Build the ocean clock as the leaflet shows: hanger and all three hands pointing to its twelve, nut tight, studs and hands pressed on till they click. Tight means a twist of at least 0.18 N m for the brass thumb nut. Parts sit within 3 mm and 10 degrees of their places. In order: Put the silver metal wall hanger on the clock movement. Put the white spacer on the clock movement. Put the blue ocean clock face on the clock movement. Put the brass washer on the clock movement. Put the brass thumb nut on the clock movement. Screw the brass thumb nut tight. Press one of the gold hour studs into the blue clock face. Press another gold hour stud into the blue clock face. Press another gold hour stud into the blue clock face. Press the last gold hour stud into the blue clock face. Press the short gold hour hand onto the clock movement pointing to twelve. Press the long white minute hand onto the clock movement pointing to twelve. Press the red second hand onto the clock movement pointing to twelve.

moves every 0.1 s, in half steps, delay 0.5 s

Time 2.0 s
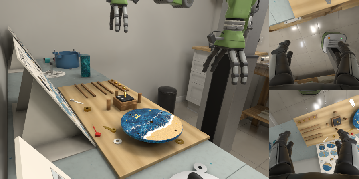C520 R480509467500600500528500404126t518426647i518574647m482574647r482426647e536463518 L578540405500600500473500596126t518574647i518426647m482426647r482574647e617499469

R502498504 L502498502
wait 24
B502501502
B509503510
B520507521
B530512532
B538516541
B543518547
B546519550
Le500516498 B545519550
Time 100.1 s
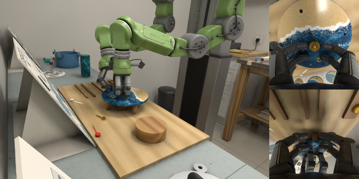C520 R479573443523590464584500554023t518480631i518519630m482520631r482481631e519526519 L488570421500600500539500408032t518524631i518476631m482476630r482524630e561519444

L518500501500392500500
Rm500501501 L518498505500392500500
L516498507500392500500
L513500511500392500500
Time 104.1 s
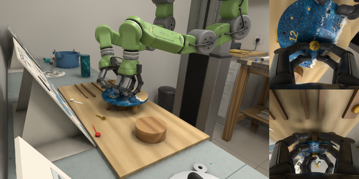C520 R479573443523590464584500554023t518480631i518519630m482520631r482481631e519526519 L495570419499600500581501558021t518519631i518482631m482489628r482511628e568517445

L488500507500608500500i500507497m500498501r500503501
L487500511500608500500t500497499i500506498m500497502r500503502
L489500511498610500500r500503501
L493500514500610500500t500497499i500505498m500497501
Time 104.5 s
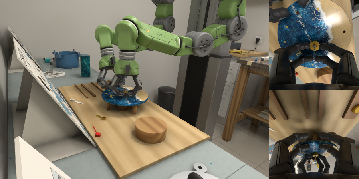C520 R479573443523590464584500554023t518480631i518519630m482520631r482481631e519526519 L492571418500600500600500490021t518519631i518482631m482491627r482508627e564519444

L497500516500610500500
Rm500502501 L499500516500608500500m500499500
L501500518500608500500t500496498i500507497m500501499r500499499
L505500516500608502500t500495498i500508497m500503499r500498499
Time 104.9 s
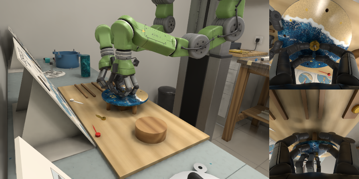C520 R479573443523590464584500554023t518480631i518519630m482520631r482481631e519526519 L489571420500600500560500420022t518520631i518482631m482488629r482512629e561521444

L509500515500608502500t500494498i500509496m500504498r500497499
Rm500501501 L511500515500610500500i500510496r500496499
L513500511500610500500r500498499
L516500509500608500500i500509496
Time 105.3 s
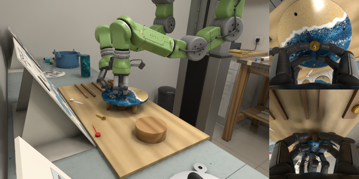C520 R479573443523590464584500554023t518480631i518519630m482520631r482481631e519526519 L488571423500600500482500402022t518520631i518482631m482486629r482513629e560524445

L516500505500600500500t500495498i500508497m500499501r500501501
L510500503500564500500t500496498i500507497m500498501r500502501
L504500500i500506498r500503502
Lt500497498m500497501r500503501
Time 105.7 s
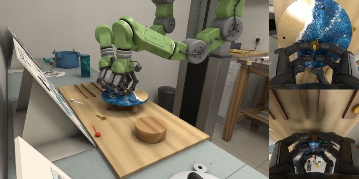C520 R479573443523590464584500554023t518480631i518519630m482520631r482481631e519526519 L490571427499600500410500456021t518519631i518482631m482490627r482509627e562527446

Lt500498499i500505498r500503501
L502500500500508500500m500498501
L508500500500546500500t500497499i500506498m500500501r500501500
L514500499500584500500t500496498i500508497m500502499r500498499
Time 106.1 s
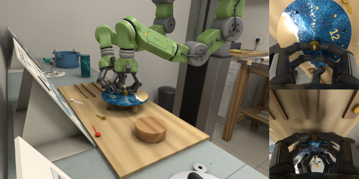C520 R479573443523590464584500554023t518480631i518519630m482520631r482481631e519526519 L492571427499600500400499493022t518519631i518482631m482489628r482511628e564529447

L514500497500588500500t500495498i500509497m500503499r500497499
L510500497500572500500i500509496m500503498
Rr500499500 L506500498500542500500m500502499r500498499
hold
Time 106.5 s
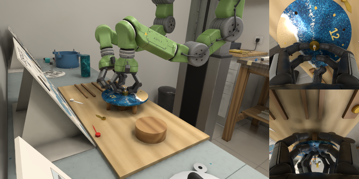C520 R479573443523590464584500554023t518480631i518519630m482520631r482481631e519526519 L493571427499600500401499516022t518520631i518482631m482487629r482513629e564530447

L500500500500502500500i500508497m500499500
Rr500499501 Lr500501500
Lt500496498i500507497m500498501r500501501
hold
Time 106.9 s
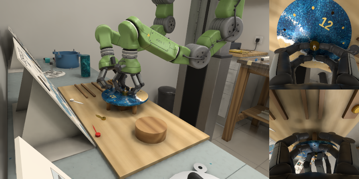C520 R479573443523590464584500554023t518480631i518519630m482519630r482480630e519526519 L495571426499600500417499556021t518519631i518482631m482490628r482510628e566532447

Lr500501501
Lt500497499i500507498
Li500505498
L502500502t500499500i500502500
L502500504t500501500i500499500
Rm500502502 Li500499500m500498500r500501500
Rr500500502 L500500502t500502500i500498500m500497500r500502500
Lt500503500i500498500m500497500r500503500
L500500502500496500500t500505499i500495499m500492500r500508500
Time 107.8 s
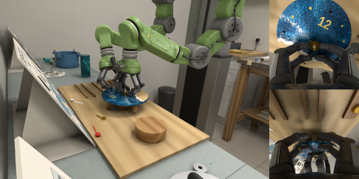C520 R479573443523590464584500554023t518480631i518519630m482519630r482480630e519526519 L495571426499600500418499557023t518520631i518481631m482488629r482511629e566532447

L498500502500470500500t500503499i500494499m500491501r500510501
L494498504500440500500t500501500i500496500m500492502
L488498505500416500500i500499500r500505501
Rr500499501 L486498503500400500500i500502500r500503501
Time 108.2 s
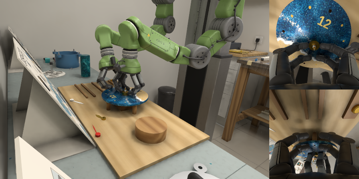C520 R479573443523590464584500554023t518480631i518519630m482520631r482481631e519526519 L495571427499600500418499557027t518522631i518479631m482486629r482513629e566532447

L486498499500392500500
L486498497500392500500
L486498493500392500500
L486500491500392502500e490488495
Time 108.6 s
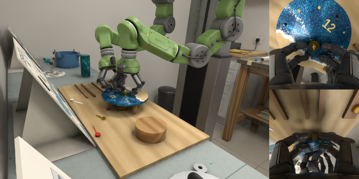C520 R479573443523590464584500554023t518480631i518519630m482520631r482481631e519526519 L493571427500600500401500510034t518524631i518474631m482477630r482523630e565530447

L491500487500392502500e488494493
L493498486500392500500
Rm500501501 L497498486500392500500
L501498484500392500500
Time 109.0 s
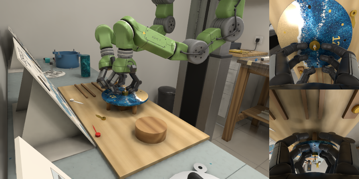C520 R479573443523590464584500554023t518480631i518519630m482520631r482481631e519526519 L490571426500600500419500442033t518524631i518476631m482476630r482524630e562525446

L505500484500390500500
L507498484500390500500
L509498486500392500500
L511498489500392502500
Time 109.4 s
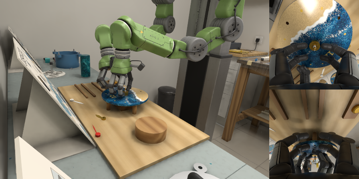C520 R479573443523590464584500554023t518480631i518519630m482520631r482481631e519526519 L488571423500600500487500401032t518524631i518476631m482476630r482524630e561523445

Rr500499500 L514500493500392502500
L516500495500392500500
L518500497500392500500e512492501
Rr500499501e500502500 L518500499500392500500e514494503
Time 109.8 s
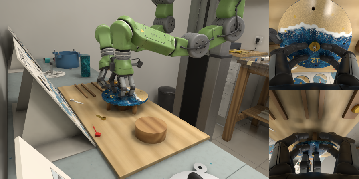C520 R479573443523590464584500554023t518480631i518519630m482520631r482481631e519526519 L489571419500600500572500431032t518524631i518476631m482476630r482524630e561519444

Re500504500 L518498503500392500500e514490505
L516498507500392500500
L513500511500392500500
L513500513500392500500
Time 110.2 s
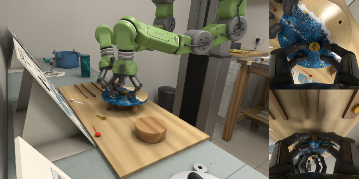C520 R479573443523590464584500554023t518480631i518519630m482519630r482480630e519526519 L492571418499600500600501496032t518524631i518476631m482476630r482524630e565517444

L509500515500392500500
L507498516502392500500e508492506
L503498518500390500500e506502504
L501500518500390500500e502506504
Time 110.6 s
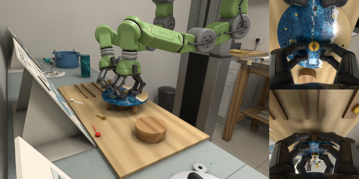C520 R479573443523590464584500554023t518480631i518519630m482519630r482480630e519526519 L495571420500600500571500570032t518524631i518476631m482476630r482524630e568514446

Rr500500501 L495498516500392500500e498502504
L493498516500394500500
L493500512500408500500
L496500508500428500500t500496500i500503500m500503500r500497500
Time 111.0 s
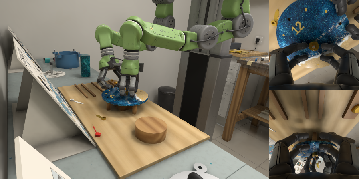C520 R479573443523590464584500554023t518480631i518519630m482519630r482480630e519526519 L497571423500600500486500599032t518524631i518476631m482476630r482524630e570512447

L496498506500458502500t500494500i500505500m500505500r500495500
Li500505500
Li500505500m500505500r500495500
Lt500502500i500501500m500501500r500499500
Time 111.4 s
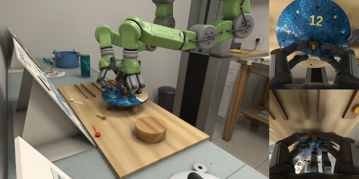C520 R479573443523590464584500554023t518480631i518519630m482520630r482481630e519527519 L495571426500600500427500569032t518524631i518476631m482476630r482524630e569510448

Rr500499502 Lt500497497i500509495m500508496r500493496
Lt500491493i500517490m500515491r500485491
Lt500487492i500522486m500519488r500481488
Li500520488m500513492r500487492
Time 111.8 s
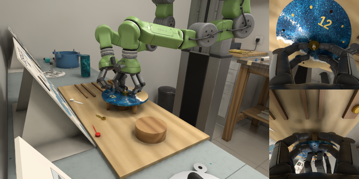C520 R479573443523590464584500554023t518480631i518519630m482520630r482481630e519527519 L495571427500600500416500554024t518519631i518480631m482481630r482519630e569509448

Rr500499501 Lt501486494i500521489m500509497r500491497
Lt501488495i500520491m500507499r500493499
Lt501489495i500518492m500505499r500494499
L502498500500504500500t500492496i500515493m500502499r500498499
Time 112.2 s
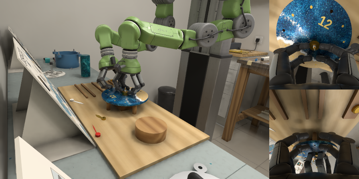C520 R479573443523590464584500554023t518480631i518519630m482520631r482481631e519527519 L495571427500600500416500554020t518519629i518482629m482493624r482507623e569510448

L504500498500530500500t500494497i500511495m500499500r500501500
L506500494500560500500t500496498i500509497m500497502r500503502
L509500490500584500500t500497499i500507498m500495503r500505503
Rm500501502e500500500 L509500486498602500500t500498499i500506498m500495503r500505503e500522496
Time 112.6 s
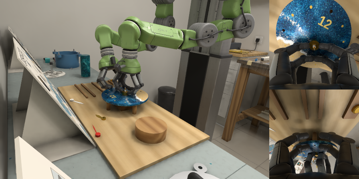C520 R479573443523590464584500554023t518480631i518519630m482520631r482481631e519527519 L495571427499600500416500555020t519518630i518482631m482494626r482507626e569510448

Re500498500 L507500486498610500500i500505498m500495502r500505502e498524496
L503500486500610498500t500499499
L499500484500610498500i500505498m500497501r500503501
L495500486500610500500
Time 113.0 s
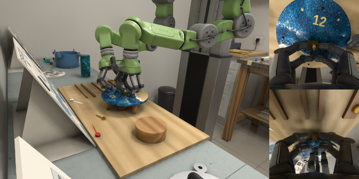C520 R479573443523591464584500554023t518480631i518519630m482519631r482481631e519527519 L496571425499600500444499583021t519518631i518481631m482491628r482509627e570511448

L493500488500610500500t500497499i500508497m500501499r500499499
L491500489498610500500t500495498i501510496m500505498r500496498
Rm500502501 L488500493498610500500i501511495m500506497r500494497
L486500495500610500500t500494498i501511495
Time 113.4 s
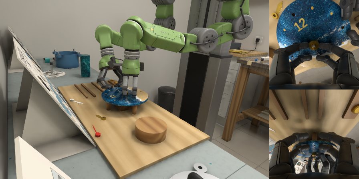C520 R479573443523590464584500554023t518480631i518519630m482519631r482480631e519526519 L497571422500600500522500598023t519519630i518480631m482486630r482514629e570515446

L484500499500610500500t500495498i501511495m500502499r500498499
L484500503500610500500i501510496m500499500
L486500507500610500500t499496498i501508496m500498501r500502501
L485500509498612500500i501507497m500497502r500503502
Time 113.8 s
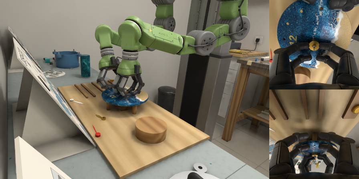C520 R479573443523590464584500554023t518480631i518519630m482519631r482481631e519526519 L495571419499600500587501550021t519519630i518481631m482489628r482511628e567518445

L487500511498610500500t500497499i501506498m500497502r500503502
L489500513500610500500i501505498r500503502
L493500516500610500500t500497499i501505498m500498501
L497500518498608500500i501504498
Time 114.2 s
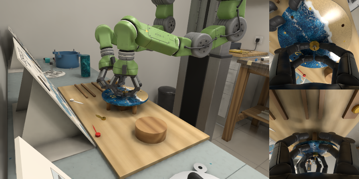C520 R479573443523590464584500554023t518480631i518519630m482520630r482481631e519526519 L490571418499600500592501461021t518519631i518482631m482490628r482510627e563520444

L499500518498608500500i501505498r500501500
L503500518500608500500i501505498
Rr500498501 L507500516500608500500t500496498i501506497m500501499r500499499
L509500517500610500500t500495498i501507497m500502499r500498499
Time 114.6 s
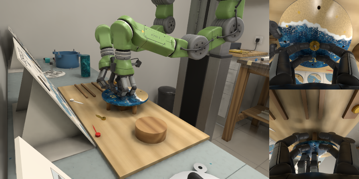C520 R479573443523590464584500554023t518480631i518519630m482520630r482481631e519526519 L488571421500600500542500409022t519520631i518482631m482488629r482513629e561522444

L511500515500608500500i501508496m500503498r500497498
L513500511500608500500t500494497i501508496
L516500509500608500500i501508496
L516500507500600500500t500495498i501508497r500499500
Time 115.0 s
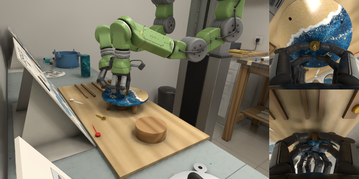C520 R479573443523590464584500554023t518480631i518519630m482520630r482481631e519526519 L488571424500600500462500407022t518520631i518482631m482487629r482513629e561525445

Rm500502502 L510500503500562500500i501508496
L504500502500522500500i501508496
Li501507497m500499501r500501501
Lt500496498i501507497
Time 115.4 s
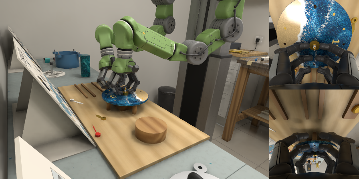C520 R479573443523590464584500554023t518480631i518519630m482519630r482480630e519526519 L491571427499600500403499474021t518519631i518482631m482490628r482511627e563528446

L502500500500508500500i501506498m500498501r500502501
L508500500500546500500t500497499i501506498
L514500499500584500500i501506498
Rr500499501 L514500497498588500500i501506498
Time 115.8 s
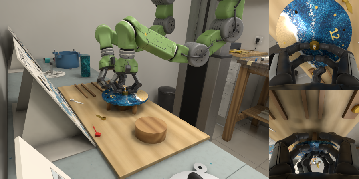C520 R479573443523590464584500554023t518480631i518519630m482519630r482480630e519526519 L492571427499600500400499492021t518519631i518482631m482490628r482511628e564530447

L510500497498572500500i501506497
L506500498500542498500i501507497
L502500500500516498500t500496498i501507497
Li501508497m500501499r500499499
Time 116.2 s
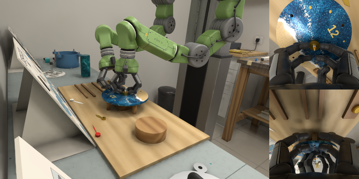C520 R479573443523590464584500554023t518480631i518519630m482519630r482480630e519526519 L494571427499600500406499533022t518519631i518481631m482488629r482512629e565531447

Li501508496
Lt500496498i501509496m500502499r500498499
Rm500503502 Lt501495498i501509496
Li501509496
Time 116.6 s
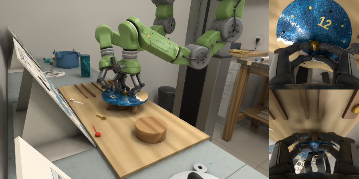C520 R479573443523590464584500554023t518480631i518519630m482519630r482480630e519526519 L495571426500600500418500557022t518519631i518481631m482488629r482512629e565532447

Rr500500502 Li501509496
Lt500497499i501507497
Lt500499499i500503499
Lt500501500i500499500m500499500r500501500
Lt500502500i500499500m500498500r500502500
Rr500499501 Lt500502500i500499500m500497500r500503500
Lt500503500i500498500m500497500r500503500
Lt500505500i500495500m500492501r500508501
Lt500503500i500494499m500490502r500510502
Rr500498501 Li500497499m500491502
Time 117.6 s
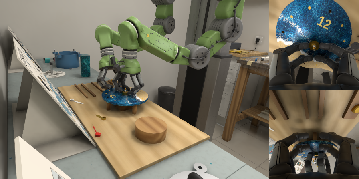C520 R479573443523590464584500554023t518480631i518519630m482520631r482481631e519526519 L495571426500600500418500557025t519520630i518479631m482489628r482511628e565532447

Lr500506502
Li500502500m500497501
hold
hold
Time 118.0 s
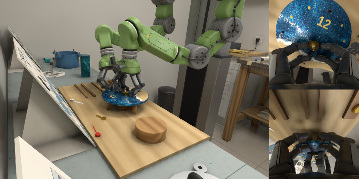C520 R479573443523590464584500554023t518480631i518519630m482520631r482481631e519526519 L495571426500600500418500557034t519524630i518475631m482480629r482520629e565532447

hold
hold
hold
L500498500500494500500
L498498504500468500500
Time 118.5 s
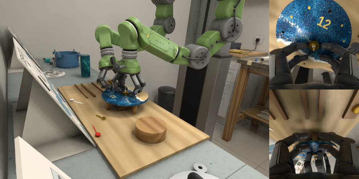C520 R479573443523590464584500554023t518480631i518519630m482520631r482481631e519526519 L495571426500600500418500557032t519524630i518476630m482476630r482524630e565532447

L494498506500438502500
L490500503500412502500
L486500501500396500500
L484498499500388500500
Rm500502501 L484498497500386502500
L486500493500386502500e486488495
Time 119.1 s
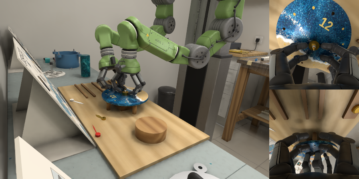C520 R479573443523590464584500554023t518480631i518519630m482520631r482481631e519526519 L493571427499600500404500527032t519524630i518476630m482476630r482524630e565531447

L489500489500388500500e484490493
L491498487500386500500
L493498486500386502500
L499498484500388502500
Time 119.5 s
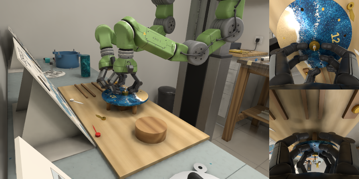C520 R479573443523590464584500554023t518480631i518519630m482519631r482481631e519526519 L490571426500600499416500446032t519524630i518476630m482476630r482524630e563527446

Rr500498501 L503498484500386500500
L505498484500386500500
Rm500502502 L507500484500386502500
L513500487500388502500
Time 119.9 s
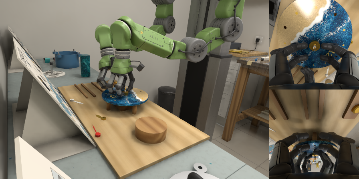C520 R479573443523590464584500554023t518480631i518519630m482520630r482481631e519526519 L488571423500600500486500401032t519524630i518476630m482476630r482524630e561524445

L515498489500388500500
L516498493500386500500
L518500497500386500500e514494501
L518500501500386500500
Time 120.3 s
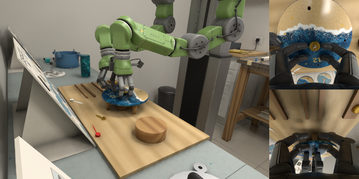C520 R479573443523590464584500554023t518480631i518519630m482519630r482480630e519526519 L489571420500600500566500425032t519524630i518476630m482476630r482524630e561520444

L518498503500388500500
L516498505500404500500
L512500507500424500500t500496500i500503500m500502500r500497500
Rm500503502 L506500504500456500500t500494500i500505500m500504500r500495500
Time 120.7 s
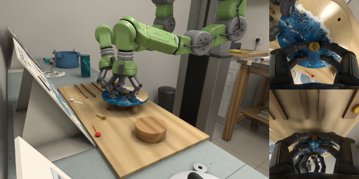C520 R479573443523590464584500554023t518480631i518519630m482519630r482480630e519526519 L492571418500600500600500491032t519524630i518476630m482476630r482524630e564517444

hold
Rr500499501 Li500505500m500504500r500495500
Lt500503500i500499500m500504500r500496500
Lt500502500i500501500m500500501r500499500
